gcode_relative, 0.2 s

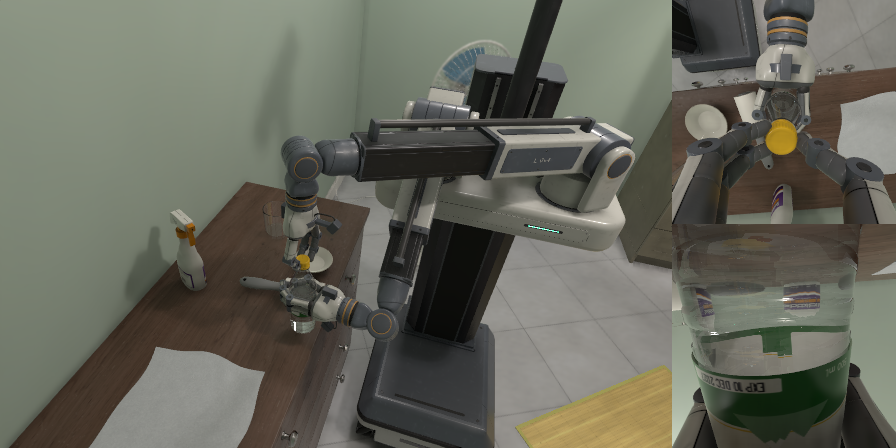R 428 -432 109, -15 -99 -1, 99 -15 0, 0, tips 0 -7 140, 12 0 141, -12 0 141. L 436 -387 215, 0 -1 -100, 99 -16 0, 20, tips 0 18 144, 12 -20 146, -12 -18 146. Camera 1055 -155 832, -76 -20 -62, -29 96 5

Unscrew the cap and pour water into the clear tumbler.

T2 G91 G1 X0.3 Y0.5 Z0.0 A-0.2 B-0.1 C5.0 S5.2
